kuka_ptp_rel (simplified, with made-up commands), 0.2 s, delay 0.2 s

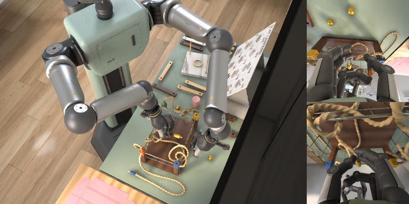R joints 105 15 -113 124 -60 -22 72, 449 19 131, 35 21 -91, -56 83 -2, 3, tips 0 -12 146, 23 1 141, 0 9 146, -23 -21 97. L joints 103 11 -121 66 -68 43 -90, 576 67 145, -29 -19 -94, 55 -84 0, 27, tips 0 23 145, 23 -25 146, 0 -21 147, -23 22 97. Torso joints 720. Base. Camera 990 -337 1442, -46 25 -85, 56 83 -6

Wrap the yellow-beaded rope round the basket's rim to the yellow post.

R: PTP_REL {A1 -0.70, A2 2.24, A3 -1.06, A4 -0.73, A5 1.59, A6 -0.07, A7 -3.78}
R: GRIP(0.0)
L: PTP_REL {A1 -0.71, A2 0.36, A3 -0.09, A4 0.31, A5 0.55, A6 -0.73, A7 0.07}
L: GRIP(26.7)
